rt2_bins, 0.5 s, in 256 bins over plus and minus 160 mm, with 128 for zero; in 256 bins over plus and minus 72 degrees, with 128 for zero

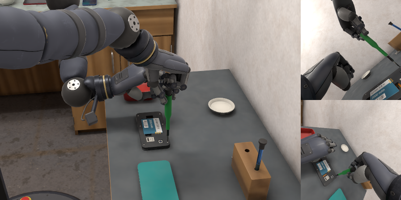R 493 -153 1020, 7 -2 -100, 77 63 4, 1, tips 13 38 124, 15 62 125, 7 45 62, -10 43 56, -21 40 52. L 489 -36 962, 83 26 -49, -51 2 -86, 0, tips 21 -44 81, 17 -48 124, 6 -44 74, -10 -40 66, -23 -38 60. Base. Camera 509 -868 1489, -6 83 -56, 100 7 -1

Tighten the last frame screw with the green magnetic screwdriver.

0 128 128 128 129 128 120 255 128 128 128 128 128 128 128 128 128 128 128 128 128 128 128 128 128 128 128 128 128 255 128 128 128 128 128 128 128 128 128 128 128 128 128 128 128 128 128 128
